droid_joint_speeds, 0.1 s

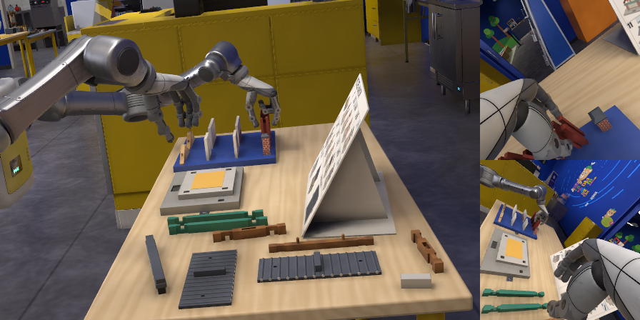R joints 43 89 -12 119 116 -60 -9, 556 -308 240, 16 23 -96, 55 79 28, 40, tips 14 23 134, 25 79 135, 6 79 136, -11 80 131. L joints 55 54 -33 93 54 -81 34, 762 341 83, 0 0 -100, -100 7 0, 21, tips 14 -24 134, 16 -77 135, 7 -47 80, -11 -44 71. Torso joints 526. Base. Camera 678 -1637 536, 0 96 -27, 99 -3 -11

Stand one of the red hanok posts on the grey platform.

[0.00, 0.00, 0.00, 0.00, 0.00, 0.00, 0.00, 0.62, 0.000, 0.000, 0.000, 0.000, 0.000, 0.000, 0.000, 0.000, 0.000, 0.000, 0.000, 0.000, 0.00, 0.00, 0.00, 0.00, 0.00, 0.00, 0.00, 0.84, 0.000, 0.000, 0.000, 0.001, 0.011, 0.000, 0.000, 0.000, 0.000, 0.000, 0.000, 0.000, 0.000, 0.000, 0.000, 0.00]
